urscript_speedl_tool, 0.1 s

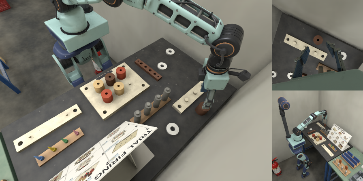R 306 508 301, 22 98 -3, -15 1 -99, 72. Base. Camera 628, 2 84 54, 100 -3 0

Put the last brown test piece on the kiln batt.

speedl(in_tool([0.029, 0.003, 0.104, 0.00, 0.00, 0.00]), a=5)
rq_move(122)
set_base([0.000, 0.000, 0.00])
